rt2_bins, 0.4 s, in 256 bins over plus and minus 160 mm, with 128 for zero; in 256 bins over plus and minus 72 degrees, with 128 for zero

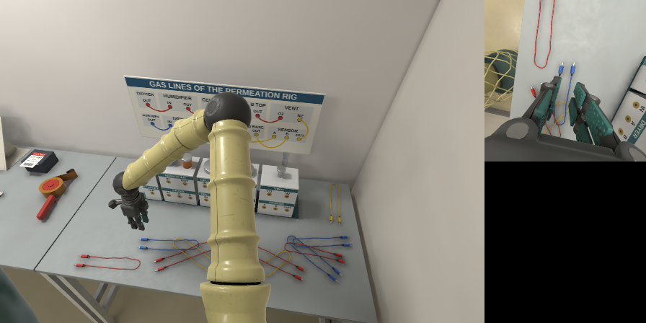R 701 -26 1028, 1 4 -100, 89 -46 -1, 26. Camera -8 -194 1945, 69 -25 -68, -32 -95 3

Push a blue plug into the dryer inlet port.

0 143 112 68 129 128 138 196
